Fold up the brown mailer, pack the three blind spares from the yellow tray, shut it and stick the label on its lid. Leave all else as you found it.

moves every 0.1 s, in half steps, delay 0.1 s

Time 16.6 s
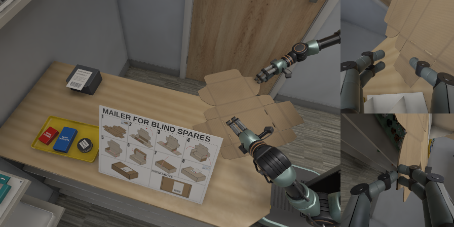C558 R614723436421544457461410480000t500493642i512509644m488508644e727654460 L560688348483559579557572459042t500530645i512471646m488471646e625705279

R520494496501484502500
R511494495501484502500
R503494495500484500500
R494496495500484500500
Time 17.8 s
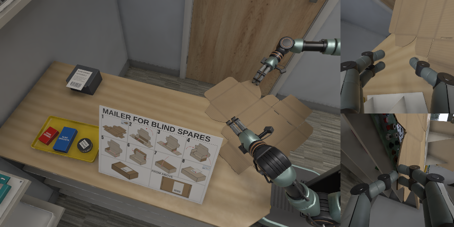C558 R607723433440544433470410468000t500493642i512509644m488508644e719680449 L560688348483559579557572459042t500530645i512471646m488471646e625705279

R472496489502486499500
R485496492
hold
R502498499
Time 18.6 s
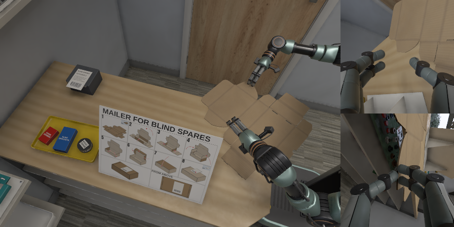C558 R599723431447544427474410464000t500493642i512508644m488508644e703692443 L560688348483559579557572459042t500530645i512471646m488471646e625705279

R426500482500480500500
R425498480500480500500
R431498476502482499500
R430498475502480499500
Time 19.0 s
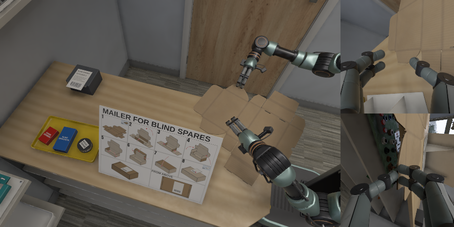C558 R583723427458544420479410462000t500493642i512508644m488508644e678696436 L559688348483559579557572459042t500530645i512471646m488471646e625705279

R432498474502482499500
R434498473502484499500
R438498474502484499500
R443498475502484499500
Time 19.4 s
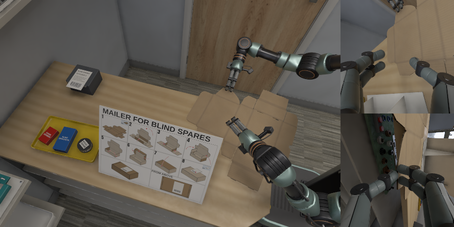C558 R569724422469544415485410459000t500493642i512508644m488508644e655689430 L560688348483559579557572459042t500530645i512471646m488471646e626705279

R452498477502486499500
R458498479502490499500t500514493i500489496m500489496
R475498484501494502500t500511495i500491497m500492497
R491500492t500508497i500494498m500494498
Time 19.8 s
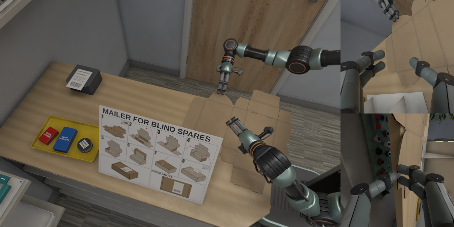C558 R560724417477543413489410458000t500493643i512508644m488508645e640677429 L559688348483559579557572459042t500530645i512471646m488471646e626705279

R502502499t500503499i500498499m500498499
R502500501t500501499i500500499m500500499
R502500499t500499499i500501499m500501499
R504500501t500501499i500499499m500499499
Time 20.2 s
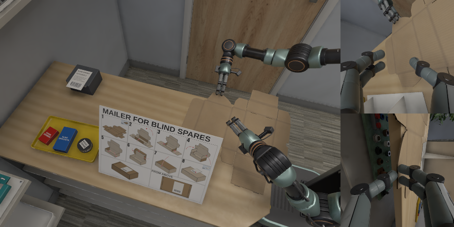C558 R560724417476544413489410458001t500491643i512509645m488509645e640677429 L560688348483559579557572459042t500530645i512471646m488471646e626705279

R511496522499502496500t500500499i500500499m500500499
R519490544498506492500t500498499i500503500m500503500
R521480542494514487500t500492501i500508501m500508501
R519476522492520481500t500493502i500505502m500505502
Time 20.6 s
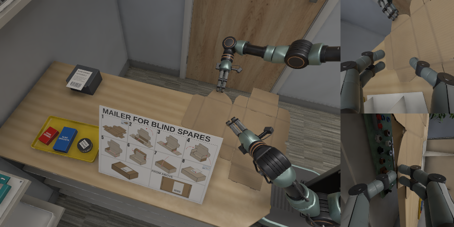C558 R562723424474543413482410461007t500488643i512512644m488512645e641675432 L559688348483559579557572459042t500530645i512471646m488471646e626705279

R518470505489524478500t500493502i500505502m500506502
R517466501489526476500m500503501
R516466499488526474500t500498501i500502501
R515466500486526475500t500499501
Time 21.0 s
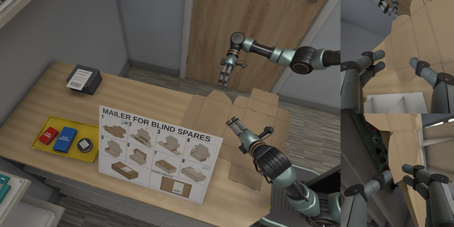C558 R565718426467542416462412470018t500482645i512517646m488517646e650684433 L560688348483559579557572459042t500530645i512471646m488471646e626705279

R515466500486526473500
R512468499486526473500
R511470495486526475500t500501500m500499500
R510472491486528475500m500500501
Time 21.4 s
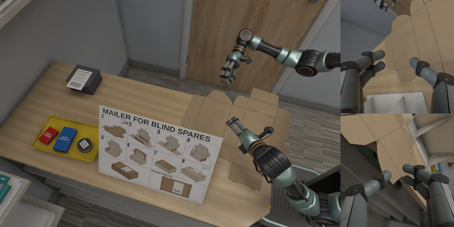C558 R567710425458542419440421490019t500481645i512517646m488518646e661691434 L560688348483559579557572459042t500530645i512471646m488471646e626705279

R511472488488528474500t500503499i500498500m500499500
R508474485488526474500t500506498i500496499m500496499
R507476481486526475500t500502499i500499499m500498499
R506478477486526475500t500499501i500500501m500499500
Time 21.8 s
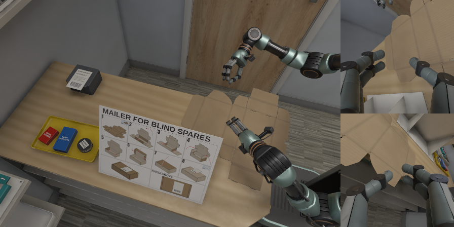C558 R569705423451544425425434510012t500486644i512515646m488515646e669694434 L560688348483559579557572459042t500530645i512471646m488471646e626705279

R505480474488526474500i500501501
R502480470488526474500
R501482468488526472500t500502499i500498499m500498499
R501482468486528473500t500501500i500499500m500499500
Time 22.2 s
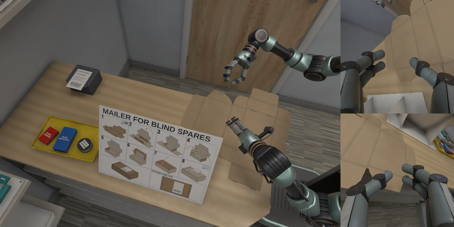C558 R569702418446547430419448528015t500483646i512516647m488516646e672696432 L560688348483559579557572459042t500530645i512471646m488471646e625705279

R501482466486528475500t500502499i500498499
R503482466488526474500t500505499i500496499m500497500
R503482466488526474500t500501500i500499500m500499500
R501482466488526472500t500503499i500497499m500497499
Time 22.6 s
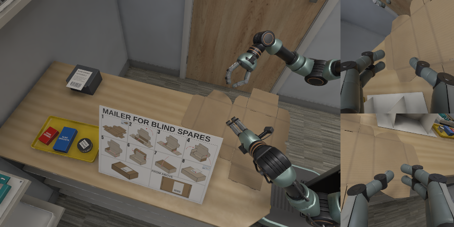C558 R569698411442553438419470551009t500487644i512513646m488513646e673700426 L560688348483559579557572459042t500530645i512471646m488471646e626705279

R501482466488526474500t500498501i500501501m500500501
R499482469488526474500
R501484468488526474500t500500501i500500501m500499500
R501482468488526474500t500499500i500500501m500500499
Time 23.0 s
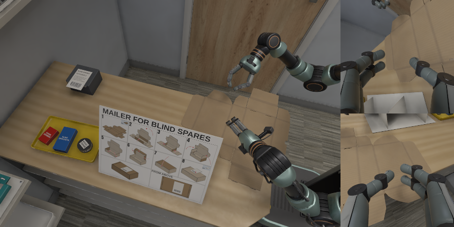C558 R569695404441559444427491567010t500486645i512514647m488513647e669702419 L560688348483559579557572459042t500530645i512471646m488471646e626705279

R501486475490520480500i500499500m500500499
Rt500499500m500501500
R503498497499502498500
R502498501
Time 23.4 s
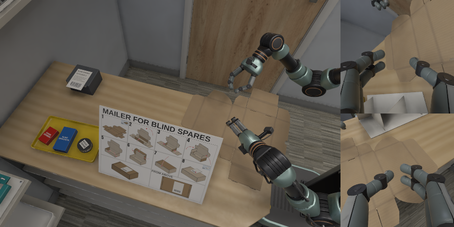C558 R568694401442562447433500574010t500485645i512513647m488513646e666703414 L560688348483559579557572459042t500530645i512471646m488471646e626705279

hold
B497501499
B488504496
B475508492
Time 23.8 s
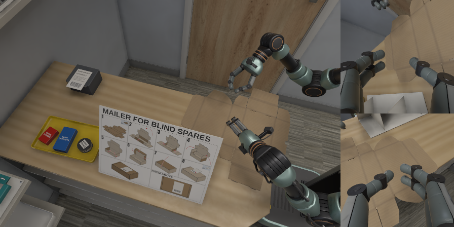C558 R569694401442562447433500574010t500485645i512513647m488513646e668703413 L560689348483559579557571459042t500530645i512471646m488471646e627705278

B462511489
B453514486
B445517483
B440519481
